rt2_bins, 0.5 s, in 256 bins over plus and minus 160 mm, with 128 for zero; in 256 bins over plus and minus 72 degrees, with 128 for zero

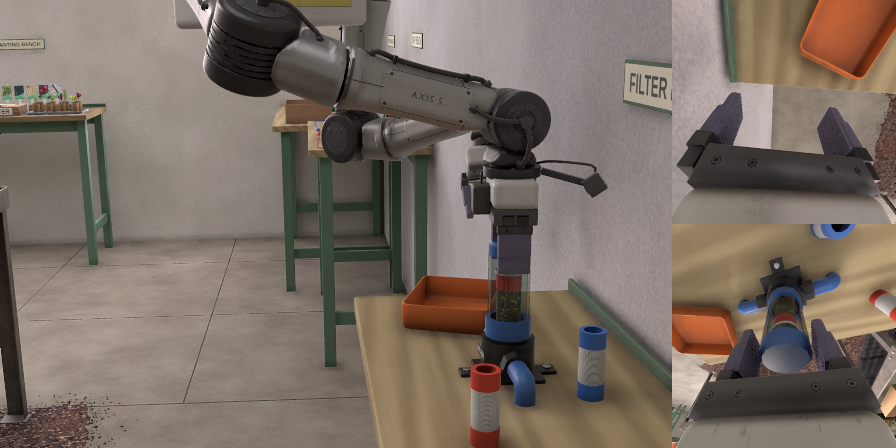R 559 -143 156, 0 0 -100, 61 -79 0, 63. L 352 173 142, 31 -24 -92, -78 -61 -10, 94. Camera 1117 -1081 445, -66 72 -22, 74 67 -2

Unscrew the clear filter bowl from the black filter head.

0 128 128 128 128 128 44 85 128 128 128 128 128 128 0
